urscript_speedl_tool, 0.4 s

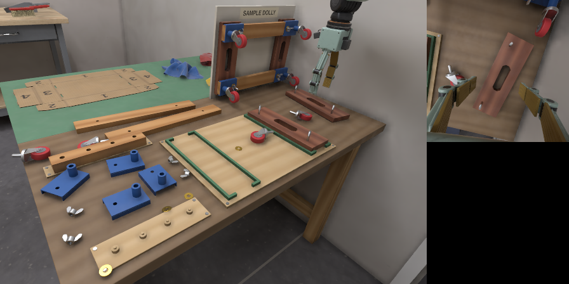R 503 393 1117, 0 100 -1, 71 1 71, 120. Base. Camera 1297, 4 54 84, 100 -7 0

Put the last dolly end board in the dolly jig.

speedl(in_tool([0.007, 0.025, -0.003, 0.01, 0.01, 0.70]), a=5)
rq_move(81)
set_base([0.000, 0.000, 0.000])
